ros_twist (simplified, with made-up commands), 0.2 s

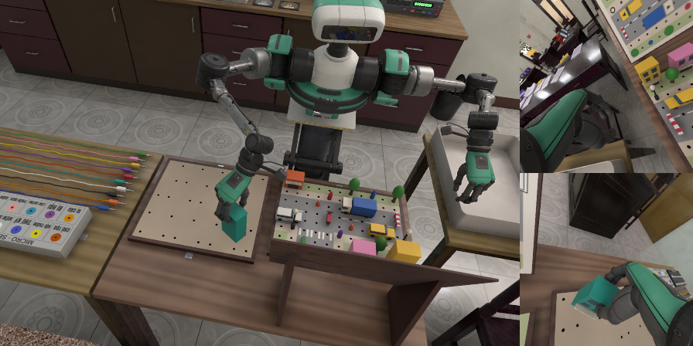R 642 -235 982, 1 0 -100, 82 -58 1, 38, tips 15 21 124, 23 73 126, 6 73 125, -10 42 56, -22 42 51. L 458 418 1024, 0 0 -100, -99 -17 0, 25, tips 15 -27 124, 24 -67 125, 7 -67 125, -10 -40 66, -22 -39 60. Base. Camera 1218 -101 1790, -68 -8 -73, -17 98 5

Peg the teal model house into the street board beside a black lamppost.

right_twist: {linear: {x: -0.023, y: 0.103, z: 0.005}, angular: {x: 0.00, y: -0.01, z: -0.69}}
right_gripper: {position: 0.023}
right_thumb: {thumb_x: 0.000, thumb_y: 0.000, thumb_z: 0.000}
right_index: {index_x: 0.000, index_y: 0.000, index_z: 0.000}
right_middle: {middle_x: 0.000, middle_y: 0.000, middle_z: 0.000}
right_ring: {ring_x: 0.000, ring_y: 0.000, ring_z: 0.000}
right_little: {little_x: 0.000, little_y: 0.000, little_z: 0.000}
left_twist: {linear: {x: 0.000, y: 0.000, z: 0.000}, angular: {x: 0.00, y: 0.00, z: 0.00}}
left_gripper: {position: 0.026}
left_thumb: {thumb_x: 0.000, thumb_y: 0.000, thumb_z: 0.000}
left_index: {index_x: 0.000, index_y: 0.000, index_z: 0.000}
left_middle: {middle_x: 0.000, middle_y: 0.000, middle_z: 0.000}
left_ring: {ring_x: 0.000, ring_y: 0.000, ring_z: 0.000}
left_little: {little_x: 0.000, little_y: 0.000, little_z: 0.000}
cmd_vel: {linear: {x: 0.000, y: 0.000}, angular: {z: 0.00}}
